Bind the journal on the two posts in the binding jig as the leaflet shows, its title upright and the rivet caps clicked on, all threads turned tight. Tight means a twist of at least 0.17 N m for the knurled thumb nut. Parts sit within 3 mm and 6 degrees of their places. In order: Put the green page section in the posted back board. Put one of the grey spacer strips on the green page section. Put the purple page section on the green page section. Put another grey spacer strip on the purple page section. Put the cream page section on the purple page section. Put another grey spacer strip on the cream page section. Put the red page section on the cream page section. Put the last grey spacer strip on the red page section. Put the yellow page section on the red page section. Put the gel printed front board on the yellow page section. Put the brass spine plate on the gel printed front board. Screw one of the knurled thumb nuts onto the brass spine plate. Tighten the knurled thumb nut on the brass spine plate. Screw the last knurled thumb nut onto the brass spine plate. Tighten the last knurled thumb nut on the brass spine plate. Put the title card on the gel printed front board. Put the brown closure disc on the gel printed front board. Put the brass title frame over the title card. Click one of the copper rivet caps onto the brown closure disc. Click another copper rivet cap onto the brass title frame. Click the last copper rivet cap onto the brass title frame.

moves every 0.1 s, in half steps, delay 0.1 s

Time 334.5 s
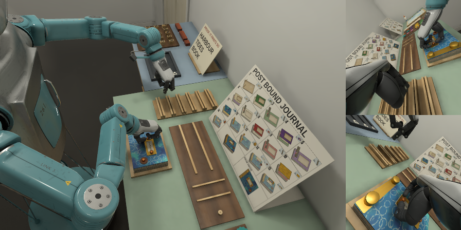C549 R480685383500600500591500541008t518531606i518564608m506543573e459631300 L495667435500600500432500573000t521456580i518452625m506456575e420627491

R500498500m500500501
R500486500
R500476500t500502500i500497500
R500480500t500505500i501495500
R503492499
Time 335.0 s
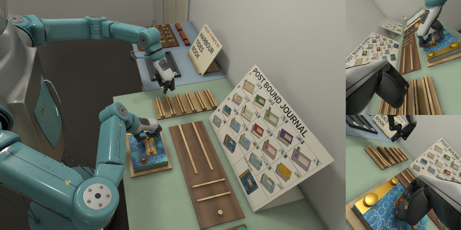C549 R480682383500600500591500541007t518531606i518563608m506543574e460629299 L495667435500600500432500573000t521456580i518452625m506456575e420627491

Ri501495500
Ri500495500
Ri500495500
Rt500501500i501495500
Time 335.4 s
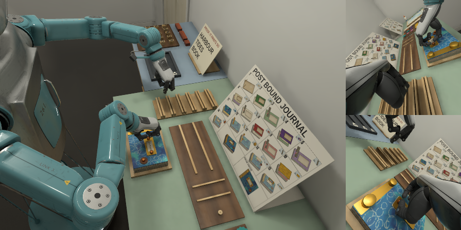C549 R480681383500600500591500541000t518536606i519557608m506543574e460629299 L495667435500600500432500573000t521456580i518452625m506456575e420627491

Rt500502501i501495500
Rt500503501
R500504500t500503500
R500510500t500504500
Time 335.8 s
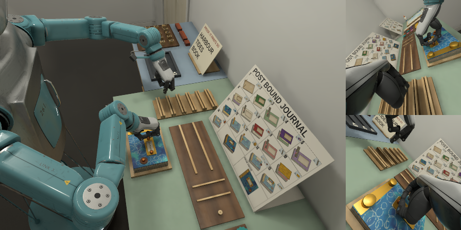C549 R480681383500600500591500541000t518538607i520552608m506543574e460629299 L495667435500600500432500573000t521456580i518452625m506456575e420627491

R500512500t500505500
R500514500
R500518500t500501499i500497499
R500520500t501502498i501495498m500500497
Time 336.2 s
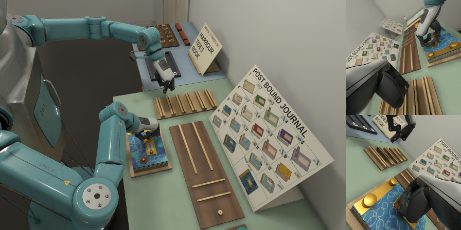C549 R480682383500600500591500541000t517541606i520552608m506543574e460630299 L495667434500600500432500573000t521456580i518452625m506456575e420627491

Rt501504497i501494496
Ri501495497m500500497
Rm500500497
Rm500500497
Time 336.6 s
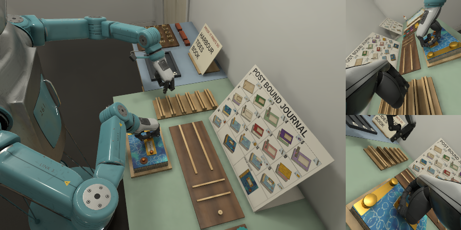C549 R480683384500600500591500541000t517539604i520550606m507543571e460630300 L495667434500600500432500573000t521456580i518452625m506456575e420627491

R499516497i500495499m500500497
R499520497m500500497
R499522497m500500497
R499524497m500500497
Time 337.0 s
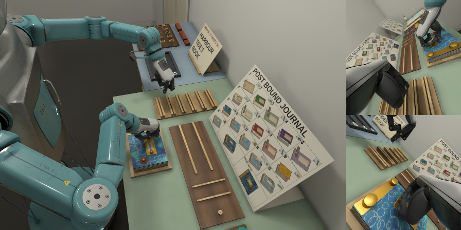C549 R480683384501600500591499541000t517539604i520550606m507544567e459630299 L494667434500600500432500573000t521456580i518452625m506456575e420627491

Rm500500497
hold
Rm500501498
R497512496t501505500i500497500m500501499
R499472493499498502500t500498503i499505502m500500502e505478494
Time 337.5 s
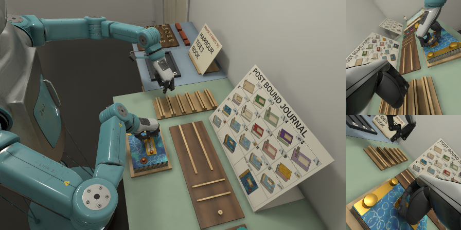C549 R480683384500600500591499541000t517539604i520550606m507544563e460630299 L495667434500600500432500573000t521456580i518452625m506456575e420627491

R503432484499494502500t499487503i497518502m500499508
R513416455500478500500t498480502i497523501m500499509
R521430424500464500500t498481501i498520500m500500508
R528444405500456500500t499489500i499513500
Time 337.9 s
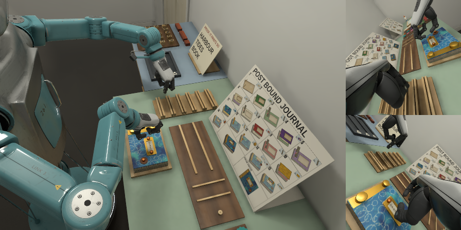C549 R483669375500600500584500554020t516522608i517571608m507543572e456620288 L495667435500600500432500573000t521456580i518452625m506456575e420627491

R531450399500452500500t500495499
R528452400499452502500
R528456409500456500500
R517474446502472501500
